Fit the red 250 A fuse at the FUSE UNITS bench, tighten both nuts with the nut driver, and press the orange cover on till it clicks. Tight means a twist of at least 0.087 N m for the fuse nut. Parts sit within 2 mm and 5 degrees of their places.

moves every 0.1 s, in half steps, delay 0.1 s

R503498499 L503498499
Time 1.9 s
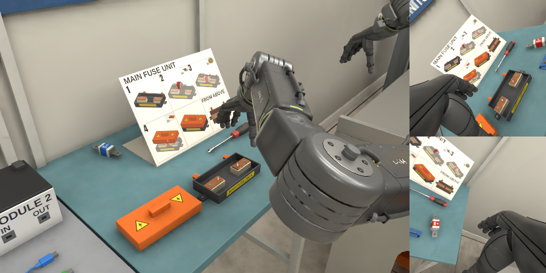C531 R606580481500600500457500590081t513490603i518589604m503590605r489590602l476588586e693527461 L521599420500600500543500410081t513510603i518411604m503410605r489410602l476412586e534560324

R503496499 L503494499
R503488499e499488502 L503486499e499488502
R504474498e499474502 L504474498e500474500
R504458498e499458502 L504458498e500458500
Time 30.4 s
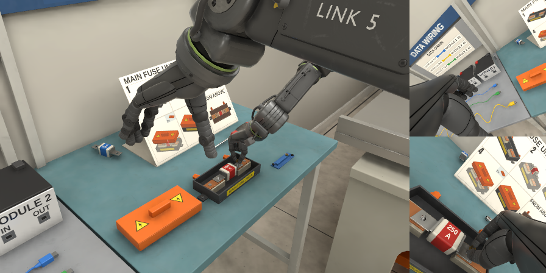C531 R525648464500600500430500572000t513530604i513548606m505538553r492536547l482535543e595574493 L491556341500600500589500454081t513510603i518411604m503410605r489410602l476412586e559517271

R504504500501502503500
R506508501501504505500
R504508500
R503508502
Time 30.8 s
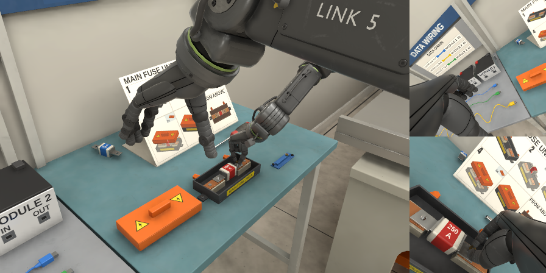C531 R525649464498600501431498573000t513530604i513548606m505538553r492536547l482535543e595575493 L491556341500600500589500454081t513510603i518411604m503410605r489410602l476412586e559517271

R502506501
R502506501500502500500
R503502499500514500500
R503500499500528500500
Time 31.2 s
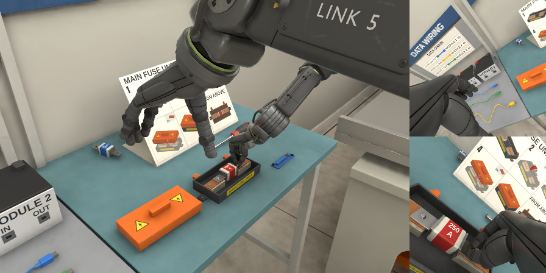C531 R525650464498600501433498574000t513530604i513548606m505538553r492536547l482535543e595576492 L491556341500600500589500454081t513510603i518411604m503410605r489410602l476412586e559517271

R503500499500538500500e463490480
R503500499500544500500e432452477
R503500499500546500500e414428471
R503498502501546498500e419430465
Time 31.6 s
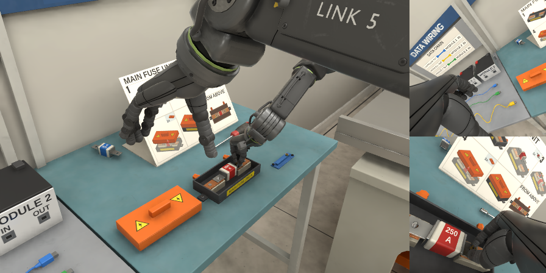C531 R525651464498600501453498588000t512531604i513549606m505538553r492536547l482535543e586570488 L491556341500600500589500454081t513510603i518411604m503410605r489410602l476412586e559517272

R503498502501534498500
hold
hold
hold
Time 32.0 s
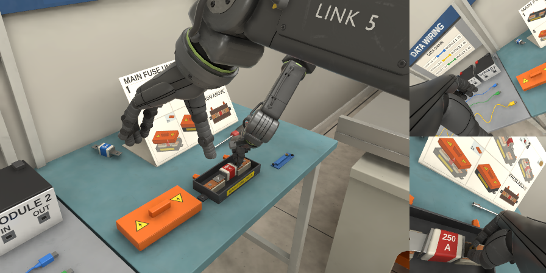C531 R525650464499600502467498594000t512531604i513548606m505538553r492536547l482535543e579565485 L491556341500600500589500454081t513510603i518411604m503410605r489410602l476412586e559517271

hold
hold
Rt501505499i501493498e492488498
Rt499500500i500499500
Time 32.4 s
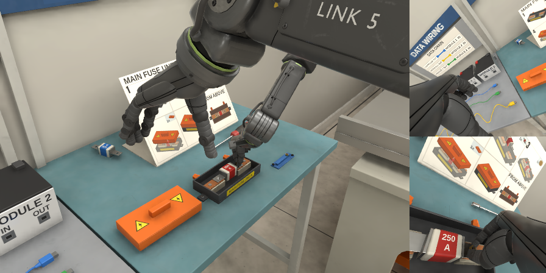C531 R525650464499600502467498594000t513531604i513548606m505538553r492536547l482535543e579565485 L491556341500600500589500454081t513510603i518411604m503410605r489410602l476412586e559517271

Rt500499500i500501500
R502496501t500499500i500502500e496488500
R502482501t501498500i500502500e491478499
R502466501t500497500i499503500e486458501
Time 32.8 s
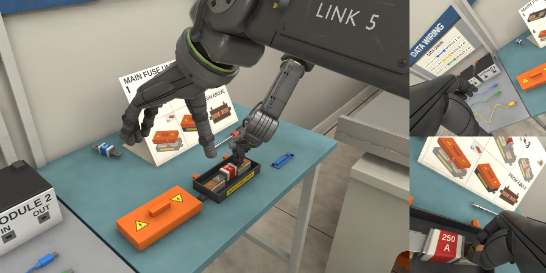C531 R525650464499600502467498594004t512528605i513551606m505538553r492536547l482535543e578562484 L491556341500600500589500454081t513510603i518411604m503410605r489410602l476412586e559517271

R503454499t500494500i499505500m500498503r500500502l500499503e485446502
R503454499t500496500m500499503r500499503e485440502
R503468502i500503499m500500505r500497504l501498505e490460501
R503484502500502500500i500501499m500500503r500499505l500500503e494480499
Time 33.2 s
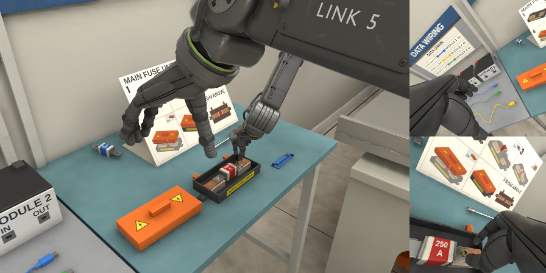C531 R525642464498600502467498594010t512524605i513555606m505537556r492534550l482534546e575554485 L491556341500600500589500454081t513510603i518411604m503410605r489410602l476412586e559517271

Rm500498504l500500503
Rm500499504r500501503
R502498501m500500504r500500502
Rm500500502r500500502l501499502
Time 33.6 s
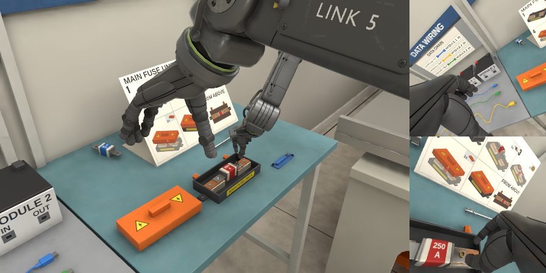C531 R525642464499600502468498595010t513524605i513556605m505536561r492534555l482533549e575553485 L491556341500600500589500454081t513510603i518411604m503410605r489410602l476412586e559517271

Rm500501501
R505500503500498500500t500499500
R522500511500486500500
R541502520500472500500m500500501
R570504535498454499500
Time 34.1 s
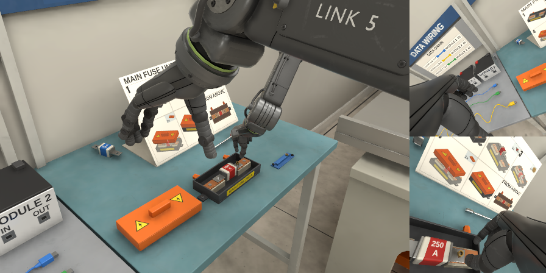C531 R528642466498600502461498592011t512523605i513556605m505537562r492534556l482533550e577552487 L491556341500600500589500454081t513510603i518411604m503410605r489410602l476412586e559517271

R592506544498440499500
R605506550498432499500e622490588
R611508549498428499500e656506590
R610508550498426499500e683514580
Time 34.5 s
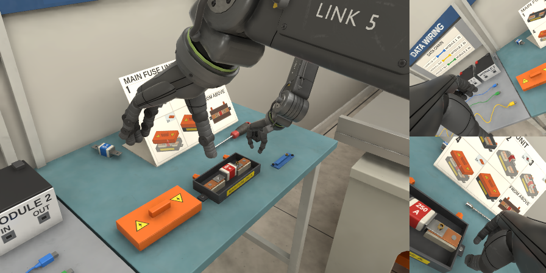C531 R544643474499600501429499570011t512523605i513556605m506536563r492534556l482533550e596550502 L491556341500600500589500454081t513510603i518411604m503410605r489410602l476412586e559517271

R612508551498426499500e697514561
R609508552498428499500e696506539
R602512548500432500500e676502518
R573526535500450500500e616512502
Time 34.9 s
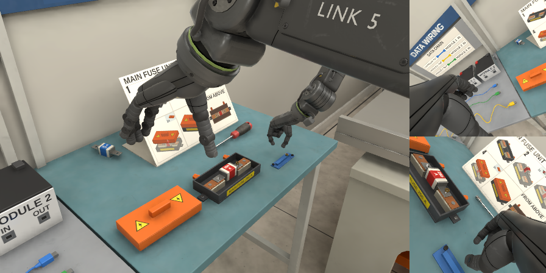C531 R562645482500600500406500534011t512523605i513556605m506536563r492534556l482533550e629551510 L492556341500600500589500454081t513510603i518411604m503410605r489410602l476412586e559517271

R541538520500472500500e559522496
R518534509
hold
hold
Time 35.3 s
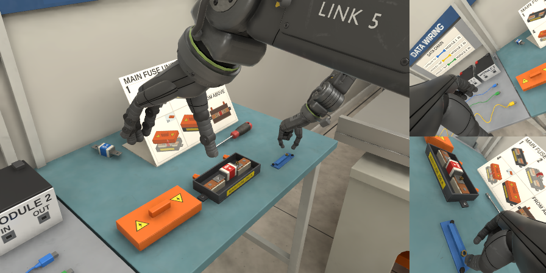C531 R567650485500600500402500522011t512523605i513556605m506536563r492534556l482533550e636554510 L491556341500600500589500454081t513510603i518411604m503410605r489410602l476412586e559517272

hold
hold
R503512499
R501524498e499526495
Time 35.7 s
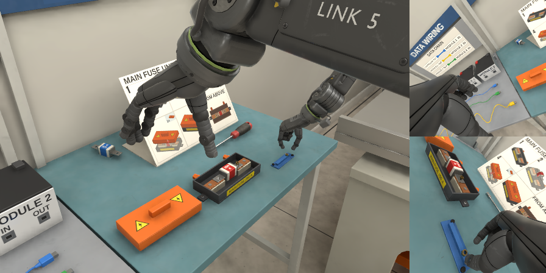C531 R568651485500600500402500522011t512523605i513556605m506536563r492534556l482533550e636555510 L492556341500600500589500454081t513510603i518411604m503410605r489410602l476412586e559517272

R501534498e497532493
R501532498e494526494
R503522499e492514498
hold
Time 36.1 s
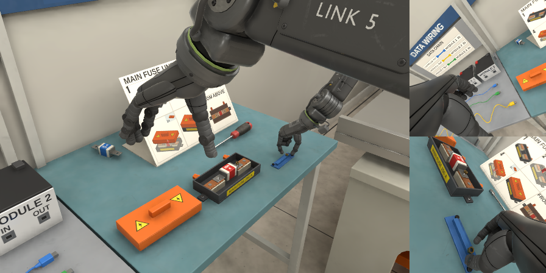C531 R568656485500600500402500522011t512523605i513556605m506536563r492534556l482533550e635559509 L491556341500600500589500454081t513510603i518411604m503410605r489410602l476412586e559517272

hold
Rt500503500i500498500
Rt500506500i500496500
hold
Rt500505500i500496500
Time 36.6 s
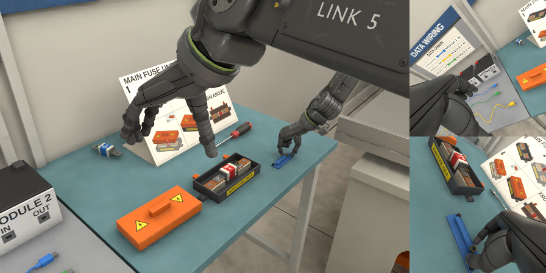C531 R568657485500600500402500522006t512526605i513553605m506536563r492534556l482533550e635559509 L491556341500600500589500454081t513510603i518411604m503410605r489410602l476412586e559517272

Rt500505500i500496500
Rt500505500i500496500
Rt500501500
Rt501505498i501496498m500500499r500500499l500500499
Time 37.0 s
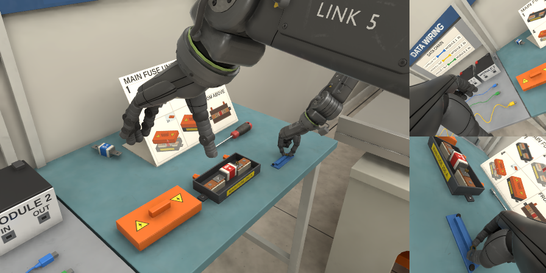C531 R568657485500600500402500522001t513530605i513550606m506536563r492534556l482533550e635559509 L491556341500600500589500454081t513510603i518411604m503410605r489410602l476412586e559517272

Rt501509497i502491497m500500498r500500498l500500498
Rt501513495i502489496m500500497r500500497
Rl501500498
Ri501489496m500500497r500500498l501500498
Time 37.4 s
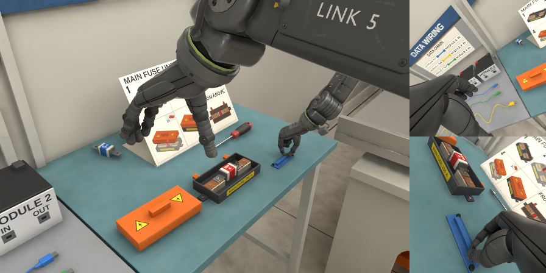C531 R568657485500600500402500522000t513531604i514549605m506537560r492534553l482533549e635559509 L491556341500600500589500454081t513510603i518411604m503410605r489410602l476412586e559517272

Rr500500498
Rm500500497r500500498l500500498
hold
Rt502511496m500500497r500500498l500500498
hold
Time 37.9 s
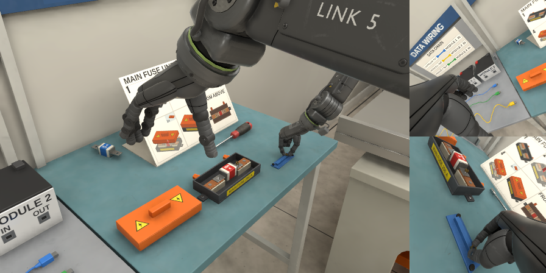C531 R568657485500600500402500522000t512532604i513549605m506537557r492534551l483533546e635559509 L491556341500600500589500454081t513510603i518411604m503410605r489410602l476412586e559517272

Rm500500498r500500498l500501498
hold
Rm500501498r499501498
hold
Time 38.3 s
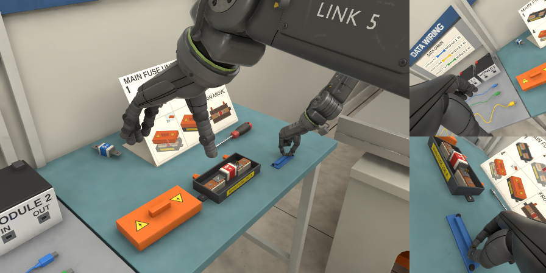C531 R568657485500600500402500522000t513532604i513549605m506538553r491535548l482534544e635559509 L491556341500600500589500454081t513510603i518411604m503410605r489410602l476412586e559517272

R500500500
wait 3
R501476498
R496454495i502488496r500501499l500501499
R470438480
